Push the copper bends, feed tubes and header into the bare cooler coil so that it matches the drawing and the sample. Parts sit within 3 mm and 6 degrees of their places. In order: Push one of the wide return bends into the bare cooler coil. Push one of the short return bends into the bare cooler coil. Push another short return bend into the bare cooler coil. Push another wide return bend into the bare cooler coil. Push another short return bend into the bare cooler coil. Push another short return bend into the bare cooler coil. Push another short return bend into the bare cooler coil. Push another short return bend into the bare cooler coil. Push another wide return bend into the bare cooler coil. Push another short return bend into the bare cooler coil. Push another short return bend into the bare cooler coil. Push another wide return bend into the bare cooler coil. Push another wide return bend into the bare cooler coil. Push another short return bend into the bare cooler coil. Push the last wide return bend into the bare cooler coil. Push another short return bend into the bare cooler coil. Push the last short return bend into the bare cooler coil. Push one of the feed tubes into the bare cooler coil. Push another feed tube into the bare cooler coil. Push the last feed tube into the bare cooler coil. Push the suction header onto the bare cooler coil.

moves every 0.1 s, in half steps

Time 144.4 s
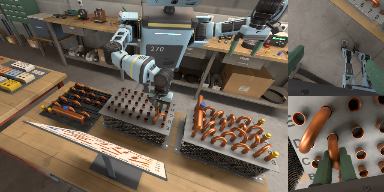C543 R521637369500600500406500534014e460577414 L623570409500600500400500497110e670544462

hold
R500508500500500500510
hold
hold
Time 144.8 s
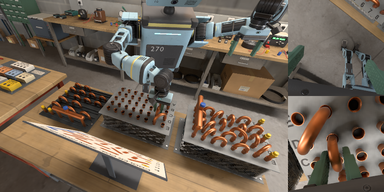C543 R521638369500600500406500534024e460578414 L623570409500600501400500497110e670544462

hold
R500494500
R500480500
R500462500500500500512
